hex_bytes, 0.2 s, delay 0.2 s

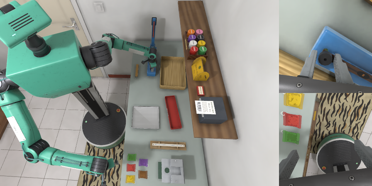R -236 1034 28, 0 100 0, -94 0 -35, 110. L 75 1136 868, 0 100 -1, -28 1 96, 33. Base. Camera 1229, -3 88 47, 100 4 0

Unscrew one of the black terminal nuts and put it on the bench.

80080080080080080000080F80680B8038027EFFFD800800800
